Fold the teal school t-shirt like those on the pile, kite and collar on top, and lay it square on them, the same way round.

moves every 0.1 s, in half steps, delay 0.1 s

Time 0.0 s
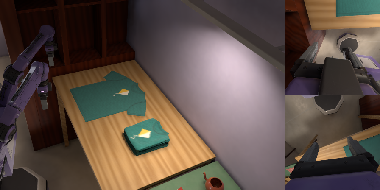C540 R387771540500600500476500597094e357757473 L369774646500600500525500403094e332758580

hold
R500498500 L500498500
R500490500e500490500 L500490500e500490500
R500480500e500480500 L500480500e500480500
R500468500e500466498 L500468500e500468498
R500458500e500458498 L500458500e500458498
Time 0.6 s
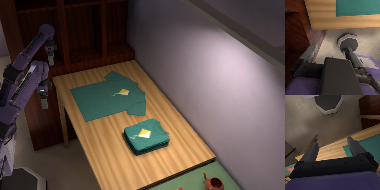C540 R387769540500600500475500597094e357756473 L369772646500600500525500403094e332757581

R500448500e500450502 L500448500e500450502
R500438500e496446506 L500438500e496444506
R500432500e494446510 L498432500e492442510
R500436500e496446508 L500436500e494444506
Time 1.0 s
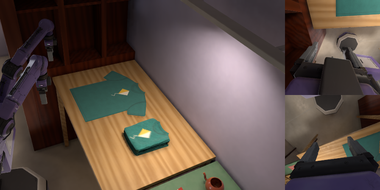C540 R387758540500600500475500597094e357745474 L369762646500600500525500403094e332746581

R498442500e498446502 L500444500e498446502
R500448500e500446498 L500448498e502448498
R500448498e500446498 L500446498e500448498
R500448498e502448498 L500448498e500448498
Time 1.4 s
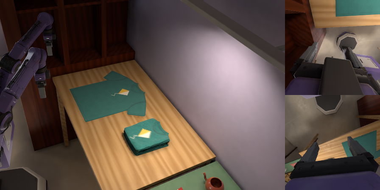C540 R387750540500600500475500597094e356738474 L369753646500600500525500403094e332739582

R500446500e500448500 L500446500e500448502
R500448500e500448500 L500450500e500448500
R500446500e498448502 L500446500e500448502
R500448500e500448500 L500450500e500448500
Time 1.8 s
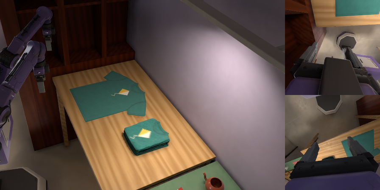C540 R387740540500600500475500597094e356727474 L369743646500600500525500403094e332728582

R500446500e500448500 L500446500e500448500
R500450500e502448498 L500448500e500448498
R500448500e500448500 L500446500e500448500
R500448500e500448500 L500448500e500448500
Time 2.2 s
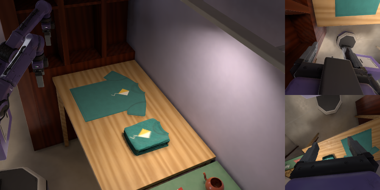C540 R387732540500600500475500597094e356721474 L369735646500600500525500403094e331721582

R500446500e498448500 L500446500e500448500
R500448500e500446500 L500448500e500448500
R500450500e500448498 L500450500e500448498
R500448500e500448498 L500450500e500448498
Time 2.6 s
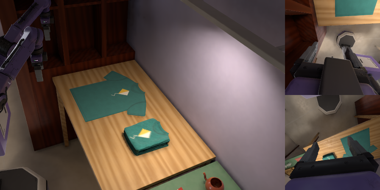C540 R387723540500600500475500597094e356712475 L369726646500600500525500403094e332712582

R500446500e500448500 L500446498e500448500
R500446500e500448500 L500446498e500448500
R500448500e500448498 L500448500e500448500
R500452498e502446494 L500452500e502448496
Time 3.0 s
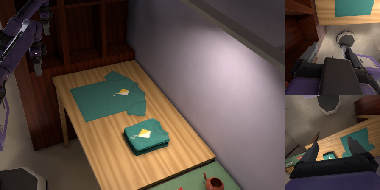C540 R387714540500600500475500597094e356703475 L369717646500600500525500403094e332703582

R500458498e504446488 L500458500e506450490
R500468500e506454488 L500466500e508458490
R500478500e504470494 L500478500e506472494
hold
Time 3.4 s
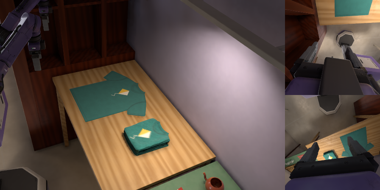C540 R387707540500600500476500597094e357694473 L369710646500600500525500403094e332695581

hold
hold
hold
hold
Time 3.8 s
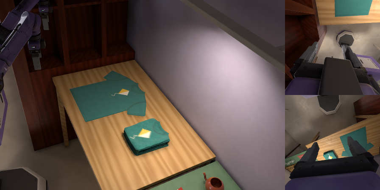C540 R387706540500600500475500597094e357692473 L369710646500600500525500403094e333693580

R506510484500492500500
R515522468498484500500
R525534453496476502500
R530540443496472502500
R534546437496470502500e544516431
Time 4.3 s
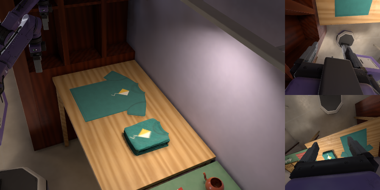C540 R389709536500600499468501595094e360692468 L369710646500600500525500403094e333693580

R536548433496466502500e548524425
R538552429494464502500e550530425
R540556425494462502500e548536425
R542560419492460502500e548542423
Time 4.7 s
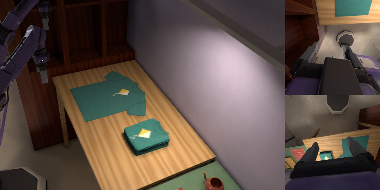C540 R395717525499600497451503587094e367696455 L369710646500600500525500403094e333693581

R544562415492458502500
R546562413492456502500
R548564413494454502500
R548566411494454502500e522552427
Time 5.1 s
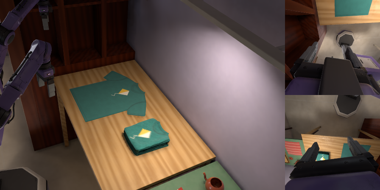C540 R402728511500600492431506572094e376703442 L369710646500600500525500403094e333693580

R548566411492454502500e510548430
R548566409492454502500e502544432
R546566411492456502500e500546436
R546564413492456502500e498546438
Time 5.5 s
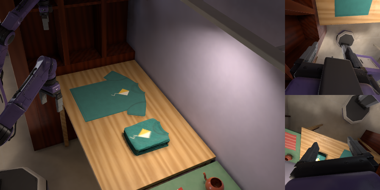C540 R412741494502599488412507547094e379715426 L369710646500600500525500403094e333693581

R546564415492456502500e498550442
R546562417492458502500e495550446
R544560419494458502500e495554448
R540556423494462502500e497558452
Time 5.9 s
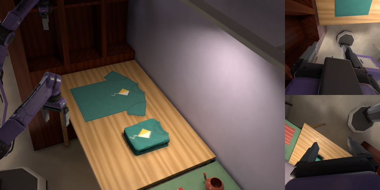C540 R419751481504599486404507525094e378721419 L369710646500600500525500403094e333693581

R538552429494462500500
R536548435494466500500
R534544439494468500500
R529540447494472502500
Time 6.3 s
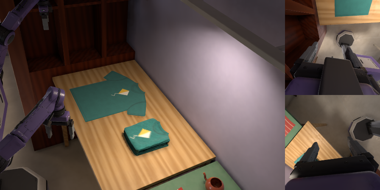C540 R426760468507598484400507502094e378731411 L369709646500600500525500403094e333693580

R525534455496476500500
R517522470
R508510484
R502502496498498500500
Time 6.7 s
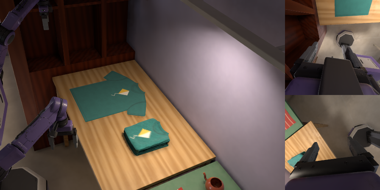C540 R431766460509598483401507487094e377738407 L369710646500600500525500403094e333693580

hold
hold
R500500500
L500502498
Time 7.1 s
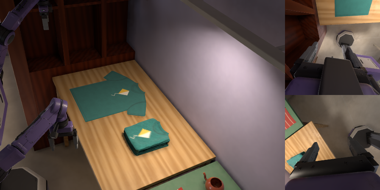C540 R431766460509598482401507486094e377738407 L369710646500600500525500403094e333693580

L500506498500496504500
L500514500500494508500e502502502
L502524502502488514500e502502504
L502534504502486518500e504504504
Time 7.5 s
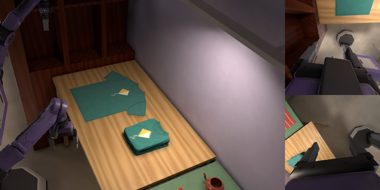C540 R431767459509598482401507486094e377738407 L369712646496600500528501404094e333693580

L502542502503482524500e508504502
L502550502505480530500e512506502
L504554502509478534500e512506500
L504560502515478538500e514506502
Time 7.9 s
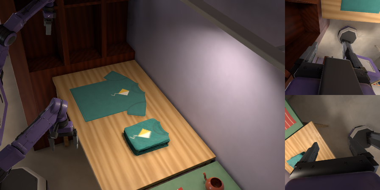C540 R431766459509598482401507487094e377738407 L369718646482598501536507407094e334694581

L508566502521480541500e516508500
L518580498525486545500e522512503
L532594491527494549500e528516507
L547606481529506551500e534520509
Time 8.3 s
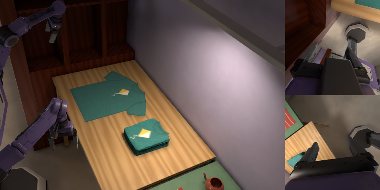C540 R431766459509598482401507487094e377738407 L372733646455589511541531414094e338696581

L559618470527518547500e538522511
L572638444511534540500e542528513
L579664406485546534500e548534519
L576682368461554531500e551542525
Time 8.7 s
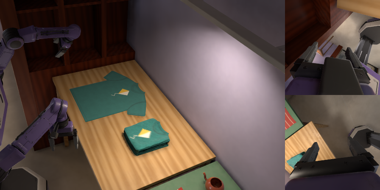C540 R431766459509598482401507487094e377738407 L382752640438574526521548415094e343699583

L560684340447556529500e551546529
L541672319439556526500e547548529
L519654304435556524500e545548529
L499630294433554520500e541550529
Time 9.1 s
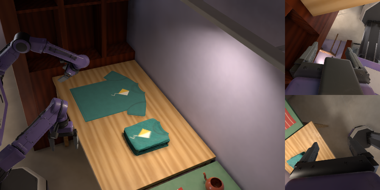C540 R431767459509598482401507487094e377738407 L392786609433570526480516403094e354709588

L484604287433550518500e537550531
L470576289434548516500e535552531
L460550293430544514500e533552531
L451524299424542512500e529552531
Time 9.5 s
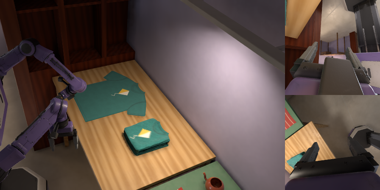C540 R431766459509598482401507487094e377738407 L389800577433571520455482413094e359716591

L455502317432536504500e525550531
L476492349456526485500e517538522
L505492388485514462500e510524514
L528494417501502446500e504512506
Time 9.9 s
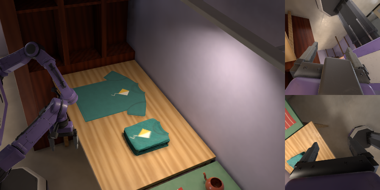C540 R431767459509598482401507487094e377738407 L384802545439579510436459436094e364725596

L540492429504496440500e502504504
L544484431500494440500e500500502
L544478433495494444500e500500502
L540472435491492450500e500500500
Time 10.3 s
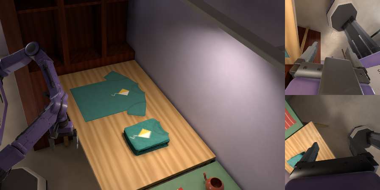C540 R431767459509598482401507487094e377738407 L391799533470595510427484434094e365725596

L536470441489492456500e500500502
L531470447487492464500e500500502
L525472457489494470500e500500502
L519476466491496478500e500500502
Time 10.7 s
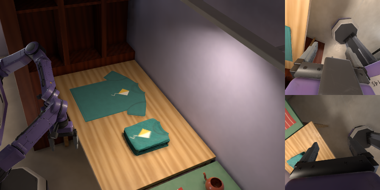C540 R431766459509598482401507487094e377738407 L397794523492600503428497431094e365725596

L513484476492498484500e500500502
L506490486e500502502
hold
hold
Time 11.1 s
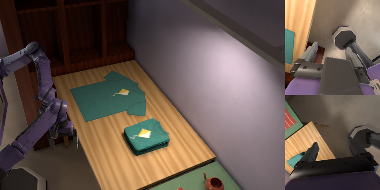C540 R431767459509598482401507487094e377738407 L398792520499600500428500430094e365725596

hold
hold
L500500500500500498500 B505500500
B514500500
B526500499
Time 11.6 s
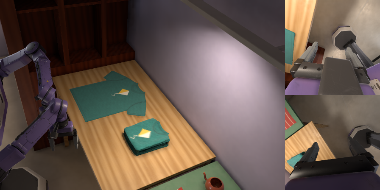C540 R432766460509598482401507487094e377738407 L399792520500600500428500430094e365726596

B537500499
B548500499
B556500499
L502502502 B563500498
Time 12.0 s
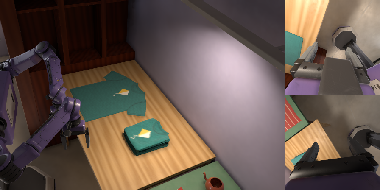C540 R450766464509598482401507487094e396738411 L417792524501600500428500431094e384725601

B568500498
B572500498
B572500498
B571500497
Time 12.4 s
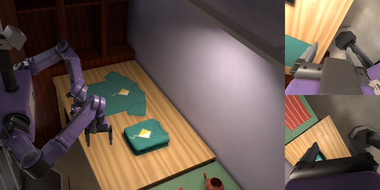C540 R474766469509598482401507487094e416738416 L441792530500600500428500431094e405725606

B568500498
B563500498
B556500498
B548500498
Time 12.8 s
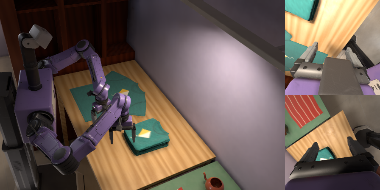C540 R502767476509598482401506488094e447738423 L470792537500600500427500431094e437725613

B538500499
B526500500
B514500500
B505500502
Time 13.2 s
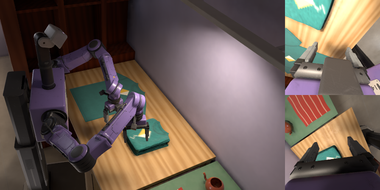C540 R514767478508598482401506488094e457738426 L482792539500600500427500432094e448725615

B500500507
B499500515
B500500524
R502500504 B500500532
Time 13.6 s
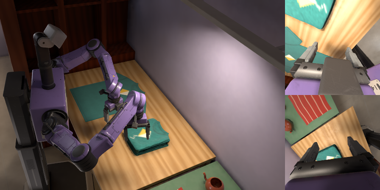C540 R515766482509598482401507485094e462738428 L481792542500600500429500429094e446725618

R502500504 L502500504 B500500540
B500500547
R498498502 B500500554
B500500560
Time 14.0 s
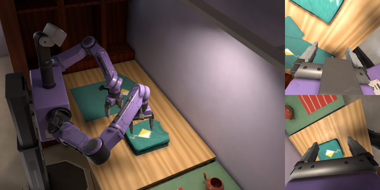C540 R520766497511598483404507474094e471738436 L480792553500600500437500422094e439725623

B500500567
R500500502 L500500502 B500500572
R500500502 L498500502500498500500 B500500577
B500500581
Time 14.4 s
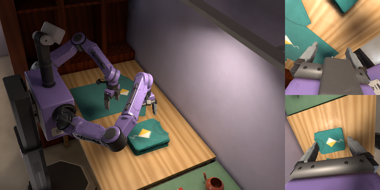C540 R525767523514598485410506457094e488738453 L475792571500600500453500412094e422725632

B500500584
B500500587
B500500589
R498500502 B500500590
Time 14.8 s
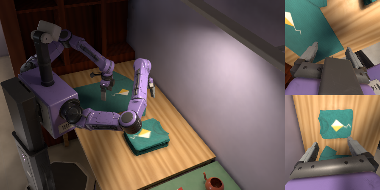C540 R524767557517598489423506437094e504738480 L464792591500600500476500403094e399725638

B500500590
B500500590
B500500590
B500500588
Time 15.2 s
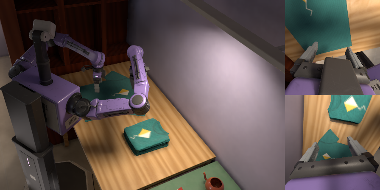C540 R515767592519598494441506419094e515738512 L448792610500600500501500400094e373725639

B500500585
R500498498 B500500581
B500500577
B500500572
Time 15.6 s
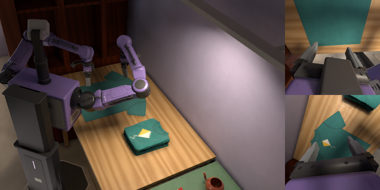C540 R496766624520598499464506407094e516738551 L427792624500600500527500404094e344725631

B499500567
B500500561
B500500554
B500500547
